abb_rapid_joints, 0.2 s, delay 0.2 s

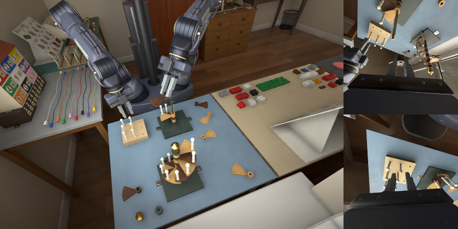R joints -5 -2 6 122 -21 55 2, 351 -201 846, 16 6 -99, -34 94 1, 25. L joints -13 16 24 94 -8 50 -24, 454 -28 987, 31 -52 -80, 86 51 0, 18. Torso joints 329. Base. Camera 919 -126 1363, -67 16 -72, 32 94 -9
T_ROB_R: MoveAbsJ [-4.8,-1.7,6.5,122.3,-21.5,55.2,1.6], vmax, fine, tool0;
T_ROB_R: g_MoveTo 25.5;
T_ROB_L: MoveAbsJ [-13.0,15.9,24.0,93.6,-8.5,49.8,-23.9], vmax, fine, tool0;
T_ROB_L: g_MoveTo 18.0;
Set_torso [329.2];
Set_base [0.0,0.0,0.0];

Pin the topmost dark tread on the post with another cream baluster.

T_ROB_R: MoveAbsJ [-4.8,-1.6,6.6,122.2,-21.6,55.2,1.9], vmax, fine, tool0;
T_ROB_L: MoveAbsJ [-10.9,6.5,23.9,103.6,-5.1,47.9,-23.4], vmax, fine, tool0;
T_ROB_L: g_MoveTo 0.0;
Set_base [0.0,-0.1,0.0];
